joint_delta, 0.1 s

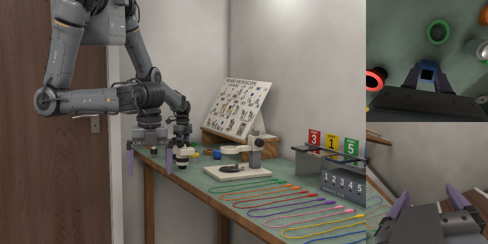R joints -21 -4 20 122 21 -101 35, 269 -380 194, 0 0 -100, -96 -27 0, 94. L joints 13 21 67 44 11 -67 -114, 234 692 21, 0 0 -100, 58 81 0, 39. Torso joints 650. Base. Camera 505 -1591 528, -12 98 -16, 99 12 0

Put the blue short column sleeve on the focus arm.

L499498499508501495500491 B500500500
